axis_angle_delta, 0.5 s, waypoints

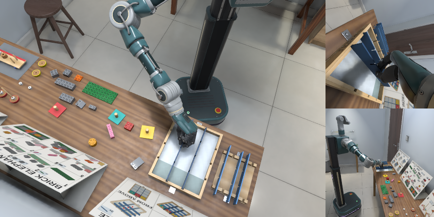R 537 -272 49, 54 -22 -81, 50 86 11, 0, tips 14 39 124, 24 52 125, 6 54 125, -10 43 56, -22 42 51. Base. Camera 816 -410 901, -46 7 -89, 9 100 3

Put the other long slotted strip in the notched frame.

position: 0.2 0.0 -0.8; rotation: 0.46 0.89 0.03 1.3; thumb: 0.4 1.6 -0.6; index: -0.2 -1.0 -0.4; middle: -0.1 -0.7 -0.4; ring: 0.0 0.0 0.0; little: 0.0 0.0 0.0
base: 0.0 -0.1 0.0
